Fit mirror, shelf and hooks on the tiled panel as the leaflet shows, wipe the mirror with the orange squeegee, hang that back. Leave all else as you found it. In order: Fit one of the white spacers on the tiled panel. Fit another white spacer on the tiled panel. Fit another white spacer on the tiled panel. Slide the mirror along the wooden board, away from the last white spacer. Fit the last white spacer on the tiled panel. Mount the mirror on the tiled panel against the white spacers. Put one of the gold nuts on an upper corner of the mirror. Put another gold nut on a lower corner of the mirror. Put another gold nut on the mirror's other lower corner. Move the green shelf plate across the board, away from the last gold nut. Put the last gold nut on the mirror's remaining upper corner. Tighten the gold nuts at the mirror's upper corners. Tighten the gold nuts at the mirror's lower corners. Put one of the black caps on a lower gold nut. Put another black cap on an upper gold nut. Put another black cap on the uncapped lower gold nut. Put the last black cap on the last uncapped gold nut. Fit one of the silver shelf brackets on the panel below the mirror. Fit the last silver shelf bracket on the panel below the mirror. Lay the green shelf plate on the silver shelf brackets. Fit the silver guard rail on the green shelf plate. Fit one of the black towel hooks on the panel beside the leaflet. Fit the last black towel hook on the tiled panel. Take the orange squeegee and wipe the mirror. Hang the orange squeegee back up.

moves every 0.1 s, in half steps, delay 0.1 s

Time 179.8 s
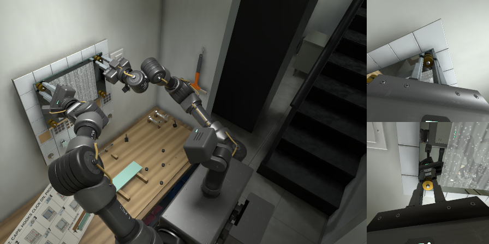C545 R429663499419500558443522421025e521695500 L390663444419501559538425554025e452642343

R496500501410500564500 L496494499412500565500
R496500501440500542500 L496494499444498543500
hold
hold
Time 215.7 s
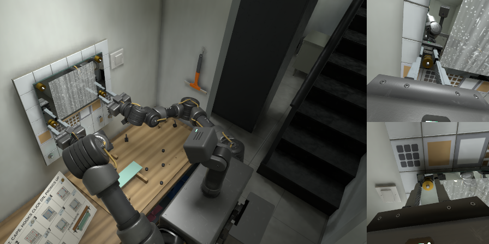C545 R428710499419500558443516420036e534730509 L390710443418500558558499582035e450656365

R500500500549498464500 L498500502549500466500
R500500498580500444500 L498498502580500444500
R498498498594500434500 L498500500594500434500
R498500498596500432500 L498500498596500434500
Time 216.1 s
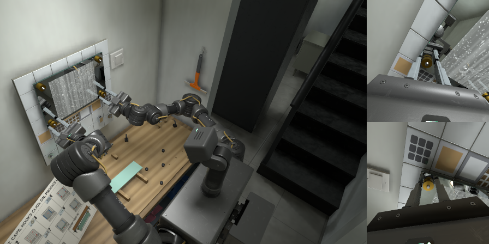C545 R428710499418500558453559435036e536725510 L390710444418500557551454573035e443660360

R500502500596500430500 L500500498598500433500
R502500500596500432500 L502498500596500432500
R502502500594500432500e496442497 L502498500596502434500
R500500500594500434500 L500500500596500434500
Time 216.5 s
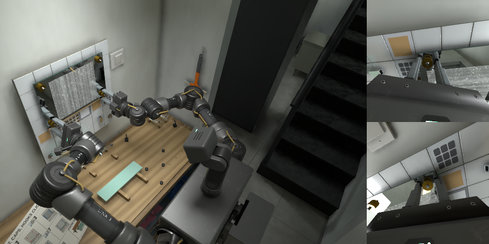C545 R428710499418500558495600493036e537714511 L390710444418501557513403521035e429672350

R498500498594500432500 L500500498596500434500
R498500500594502432500 L500500498596500434500
R500502500594502432500 L502500500596502434500
R500500502594500434500 L502500500596502434500
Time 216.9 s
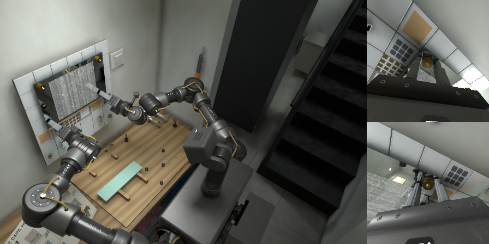C545 R428710499419500558539573555036e535700510 L389710444418501557468417455035e420689343

R500500500594500434500 L502498500596500434500
R500498500594500432500e481422465 L504498501596500434500
R500500500594502432500 L502500500596500434500e490564486
R500500502594502432500 L502500500596500434500
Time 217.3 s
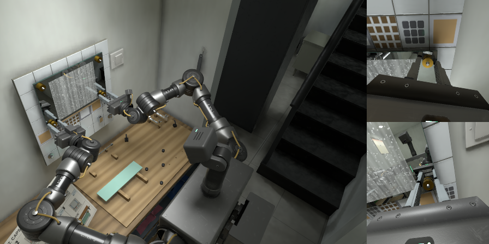C545 R428710499418500558558499582036e532684504 L389710444418501558443485419035e415704338

R500502502594500432500e476422442 L502500502596500434500
R500498502594500432500e479428445 L504498503596500436500
R502498502594500432500e485456462 L504498501596500436500
R502500500594502432500e492486485 L504498501596500434500
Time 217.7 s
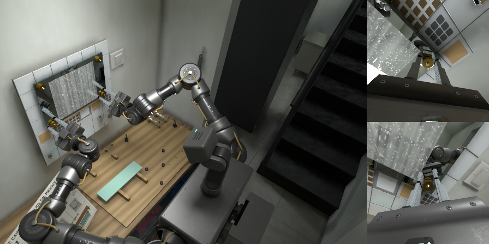C545 R428710499418500558539426555036e527669493 L389710444418500558455563436035e415716337

R500500502596500432500e498502500 L502500502596502434500
R500502502596500432500e498498498 L499500504582500445500
R500500502596500432500e500498498 L500500502547500468500
R500498498596500432500e502502502
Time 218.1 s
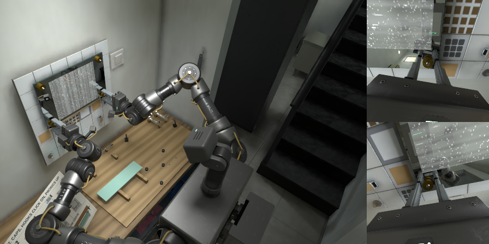C545 R428711499419500558494401492036e526667491 L389710444419500558492599488035e416727339

R500498498594500434500e496488487
R500500498594500434500 L502498500500500502500
R500500498596500432500
R500498498583500443500
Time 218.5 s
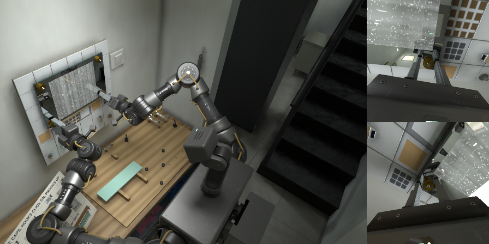C545 R428711499418500558454440434036e525663487 L390710444419500558493599491035e416729339

R500498500547500466500
hold
hold
hold
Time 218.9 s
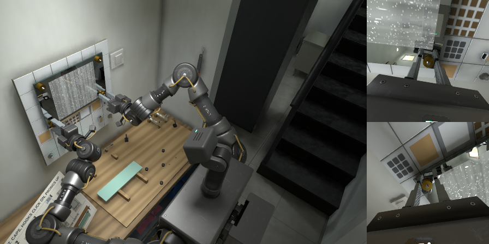C545 R428710499418500557445473421036e522656477 L389710443419500558493599491035e416728339

hold
hold
R501498496
R501498496 L500500498
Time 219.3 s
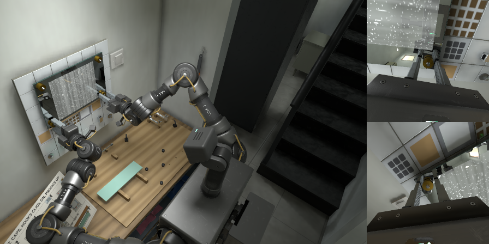C545 R428710499418500558445472421036e522656477 L389710444419500558493599491035e416728339

R500500498
hold
hold
R500500498500500500480 L500500498500500500480
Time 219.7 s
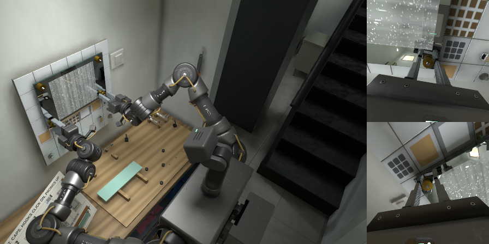C545 R428710499418500558445472421036e521656477 L389710444419500558493599491035e416728339

hold
hold
R498498498
hold
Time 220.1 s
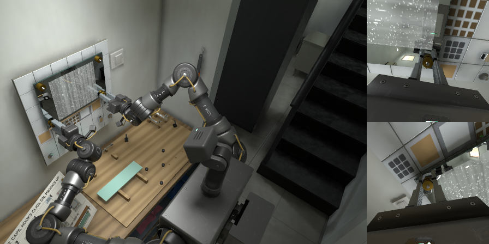C545 R428711499418500558444472422026e521656477 L390710444419500558493599490026e416728339

hold
R498498498498500502500 L500498500498500502500
R498498498471500522500 L500498500469500522500
R498498498433500547500 L500498500433500547500
R498498498410500564500 L500498500411500562500
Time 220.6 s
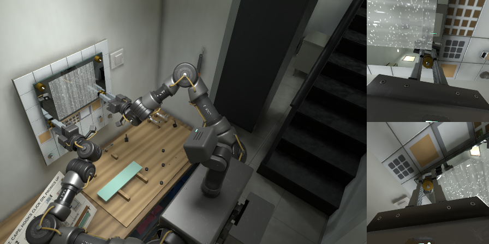C545 R428711499419500558446464424026e522658479 L390710444419500558488598483026e416727339

R498498498404500568500 L500498500406500568500
R498498498404500568500 L500498498406500568500
R499498496404498570500 L498498498406502568500
R499500496404500570500 L498498498406502566500e502446498
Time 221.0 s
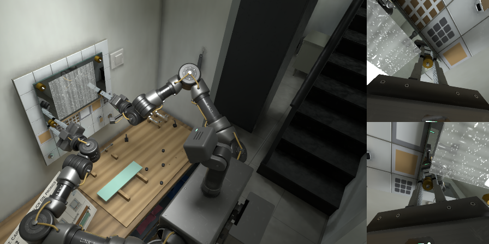C545 R428710499419500558477408468026e527671494 L390711444418500558451552430025e415715337

R499500496402500569500 L498496498406500568500
R498500498404500568500 L500496498406500568500
R498500498404498568500 L500496500406500568500
R498500498404500570500 L500498500404502568500
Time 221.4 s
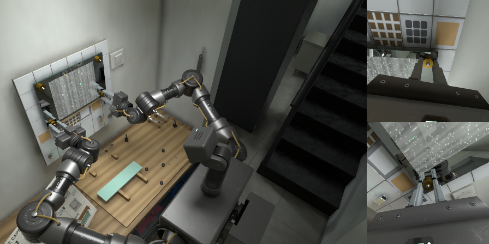C545 R428710499419500558524409534026e532687504 L389711444418501558444473422025e415704338

R498500498402500569500 L500498500404502568500
R498500498402500569500 L500498500406502568500
R498500498402500567500 L500498500406502568500
R499500496404498568500 L500498500406502568500
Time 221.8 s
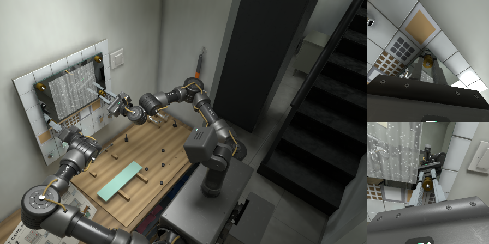C545 R428710499419500558556470578026e535702510 L389710444418501558474410464025e420688342

R499500496404498568500 L500498500404500568500e547422539
R499500496402500567500 L500498500404500568500
R499500496402500567500 L500498500406500566500
R497500495404500568500 L500500500406500566500
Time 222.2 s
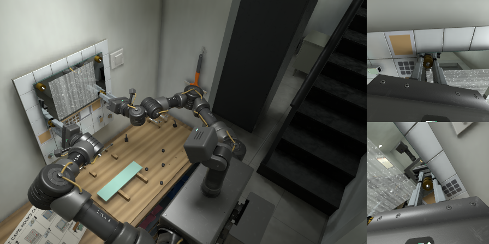C545 R428710499419500558550550570026e536715511 L389710444418500557521407531025e429671350

R497500495404500568500 L500500500406500566500
R497500495404498570500 L500500500404500566500
R497500495406498568500 L500500500406500566500
R497500495433498547500 L498500498435500546500
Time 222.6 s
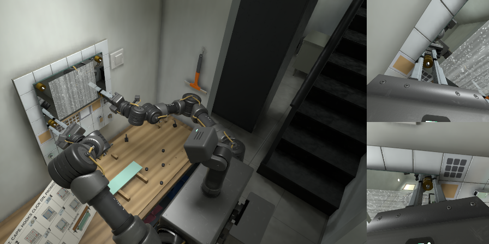C545 R428710499419500558512598517026e535726510 L389710444418500557554464576025e444659361

L498500498471500520500
R497500495493500505500
Re497506495
hold
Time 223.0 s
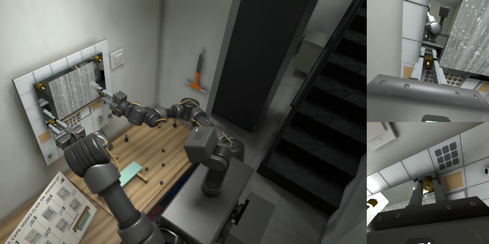C545 R428710499419500558491599487026e534731508 L389710444418500557557500582025e451656366

hold
hold
R497500495500498500515 L498500498502500500514
R497500495500498500509 L498500498502500500511
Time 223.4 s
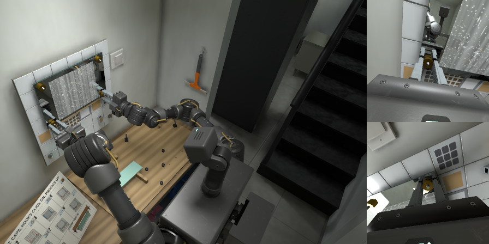C545 R428710499419500558491599487026e534732508 L389710444418500557557500582025e451656366

hold
hold
hold
hold
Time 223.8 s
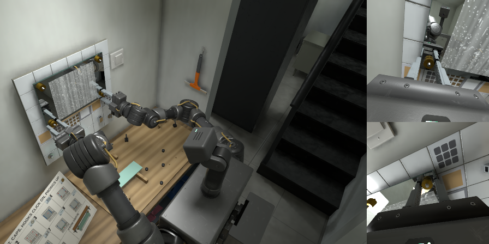C545 R428710498418500558491599487035e534733508 L389710443418499557557499582036e451656366

R502498500516500490500 L502500500514500490500
R500498498549500464500 L502500500549500464500
R500498498580500444500 L500500500580500444500
R498500498594500434500 L498500498594502434500
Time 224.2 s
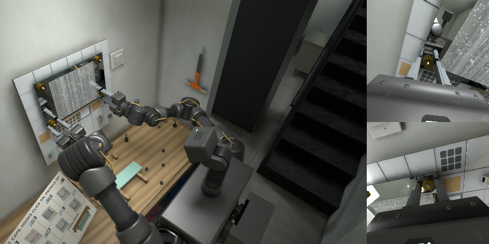C545 R428710499418500558506599509035e534730509 L390710444418500557555473579036e447657363

R500500500596500432500 L498500498596502432500
R500502498594500432500 L500498500596500434500
R502500500594500432500 L502500500596500434500
R500500500594500432500 L502500500596500434500
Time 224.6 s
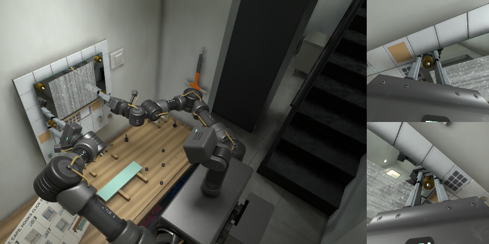C545 R428710498418500558547558566035e536717511 L389710444418500557525410537036e433668353

R500500500594500432500 L500500500596502432500
R498500498594500432500 L500500500596502434500
R500500500594500432500 L500498498596500434500
R500500500596500432500 L502500498596500432500
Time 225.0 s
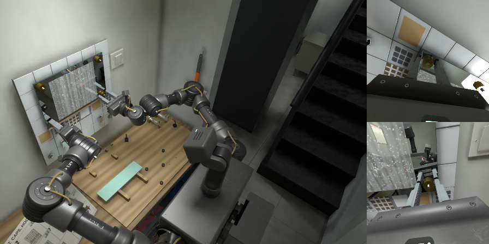C545 R428710498419500558557479580035e535706510 L389710444418501558478407470036e422683344

R500502500594500434500 L502500500596500434500
R500500500594500432500 L502498500596500434500
R498500500594500432500 L502498500596502434500
R500500502596500432500 L502498500596502434500
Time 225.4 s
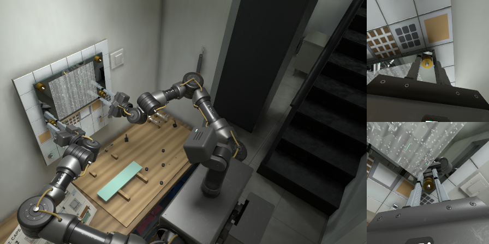C545 R428710498418500558529413541035e533691506 L389710443418501558446465424036e416700339

R500500502594502432500 L504500501596500434500
R500500502594502432500 L504500503596500434500
R500500502594502432500 L502500502596500434500
R500500502594500432500 L502498502596500434500e504558503
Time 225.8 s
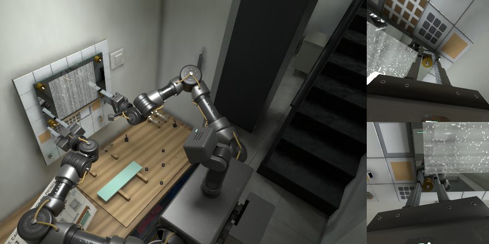C545 R428710498418500558483405475035e528674497 L389710443419501558449545427036e415713336

R500500500596500432500 L502498500596500434500
R500498498594500432500 L502498500596500434500
R500498500581502442500 L502498500582500445500
R500498502547502466500 L502500500547500468500
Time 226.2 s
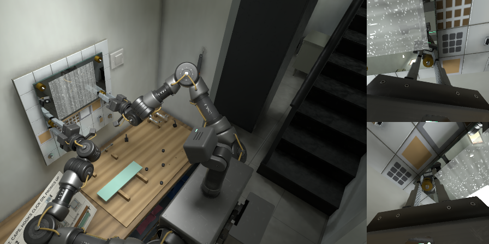C545 R428710498418500557448458426035e523660482 L389710443419501558485596478036e416726338

R502500502
L501498504502500500500
hold
hold
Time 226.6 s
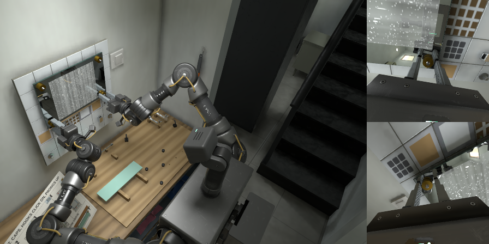C545 R428710499418500558444473421035e521656477 L389710444419500558494599491036e416729339

hold
L500500498
R500500500
hold
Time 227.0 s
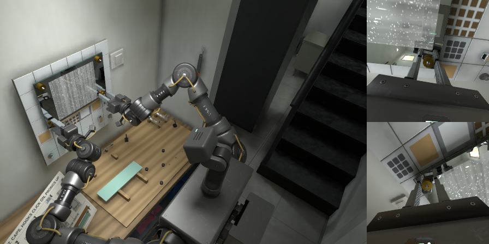C545 R428710499418500558444473422035e521656477 L389710443419500558493599491036e416729339

R500500502
hold
R500500500
hold
R502500500500500500480 L500500500500500500480
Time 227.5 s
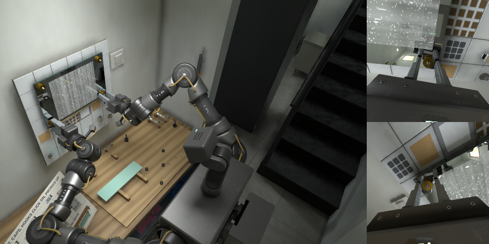C545 R428710499418500558444473422035e521656477 L389710443419500558493599491036e416729339

hold
hold
hold
R500500498498500502500 L502498500498500502500
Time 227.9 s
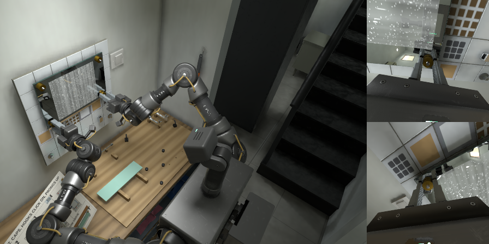C545 R428710499419500558444473422026e521656477 L389710443419500558493599491025e416729339

R498500498469500522500 L502498500469500522500
R498500498433500547500 L502498500433500547500
R498500498408498564500 L502498500410500564500
R498500498404498568500 L500498500406500568500
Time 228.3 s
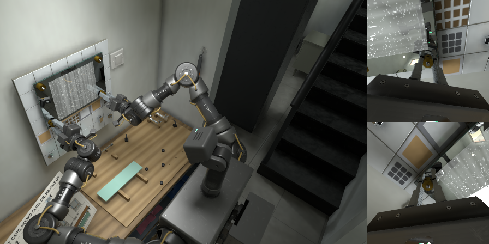C545 R428710499419500558453440435026e523660483 L389710444419500558473588462025e416725338

R498500498402500569500 L500498500404500570500
R500498500404500568500 L500500500406500568500
R500498500404500568500 L500500500404502568500
R500500500404500568500 L500500498404500568500
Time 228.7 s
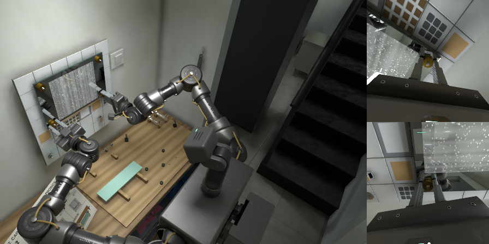C545 R428710499418500558495400493025e529674497 L389710444418500558444524421025e415712337

R500500500404500568500 L500500498404500568500
R500500500404500568500 L500500498406500568500
R500500500404500568500 L500500498406500568500e516432516
R500502500404500568500 L500500498406500566500
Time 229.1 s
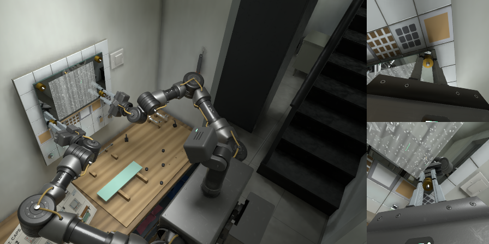C545 R428710499418500558539426555025e533690506 L389710444418500558452444432025e416698339

R500502500402500567500 L500500498404500568500
R500502498404500566500 L500500498404500566500
R500502498404500566500 L500500498404500568500
R500502498404500566500 L498498498404500566500
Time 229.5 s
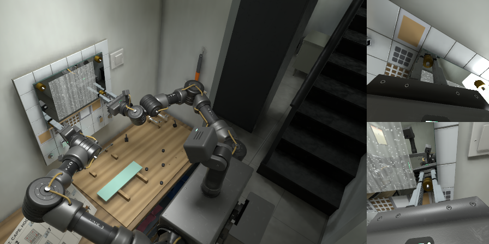C545 R428710499418499558558501582025e536705511 L389710444418500558491401488025e422683344

R498502498402500567500 L498498498404500568500
R498502498402500567500 L498498498406500566500
R499502496404500568500 L498498498406500566500
R499502496404500566500 L498498498406500568500
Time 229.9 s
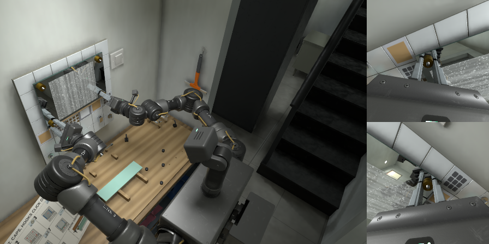C545 R428710499419500558538575554025e536718511 L389710444418500558536423552025e433668353

R499502496404498566500 L498498498404500568500
R499502496406498566500 L498498498406500566500
R499500496435500546500 L498496498437500546500
R499500496471500520500 L498496498473500521500
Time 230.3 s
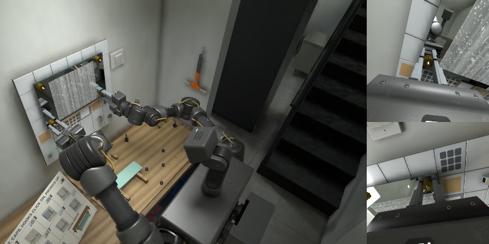C545 R428710499419500558495600494025e535730509 L389711444418500558558492581025e448657364

L498496498495500505500
R497500495500500500500
hold
hold
R499500496500500500514 L500496498502500500515
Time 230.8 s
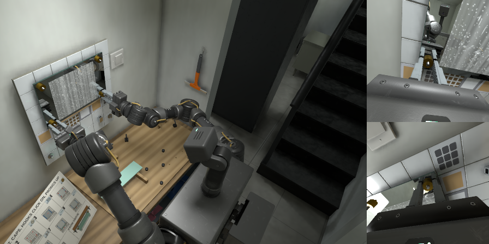C545 R428710499419500558491599487025e534732508 L389711444418500558558500582025e451655366

R499500496500500500511 L500496498502500500511
hold
L500500498
R500500500516500490500 L502502500516500488500
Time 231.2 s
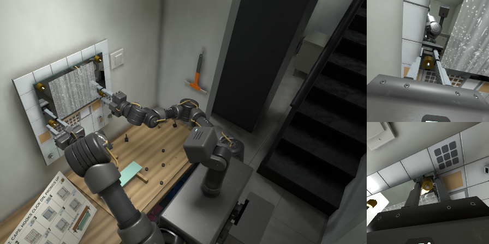C545 R428710499419500558491599487035e534732508 L389710444418500558558500582039e451655366

R500500500549500464500 L502504502549500464500
R500500500581500442500 L500502502580500444500
R498500498594500434500 L498500498594500434500
R498500498594500432500 L499500496596500432500
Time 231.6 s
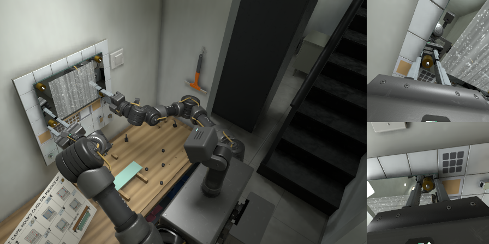C545 R428710499419500558513598518036e535726510 L389710444418500557553463576036e444659361

R500500498594500432500 L500500498596500434500
R502500500594500432500 L502500500596500434500
R502500502596500432500 L502500502596500432500
R500500500594500432500 L500500500596500434500e446580454
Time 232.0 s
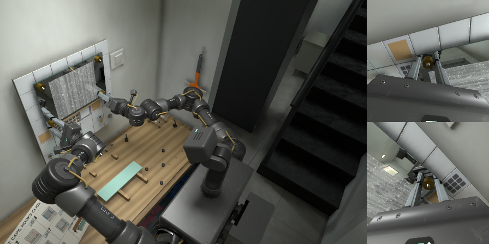C545 R428710499419500558551549571036e536714511 L389710444418501557520406529036e430671351

R498500498592500432500 L500498498596500434500
R498502498592500432500 L500500498596502434500
R500500500594500432500 L502498500596502436500
R502500502594500434500 L504500501596500436500
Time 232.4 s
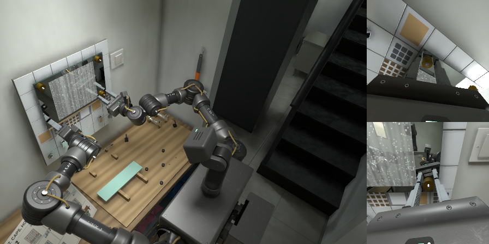C545 R428710499419500558555468577036e535702510 L389710444418501558472411463036e420688342

R502500502594500432500 L504498501596500434500
R498500500594500432500 L502500500596500434500
R498500500594500432500 L502498500596500432500
R500500500594500432500 L502500502596502434500
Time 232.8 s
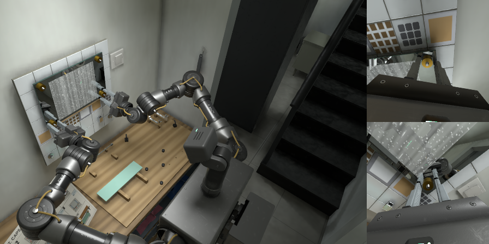C545 R428710499418499558524409533036e532685504 L389710444418501557444474421036e415703338

R500500502594502432500 L502500502598502435500
R500500502596502432500 L504498501598500435500
R500498502594502434500e477440444 L504498501594500434500
R500498500594500432500e483450449 L502500502594500434500
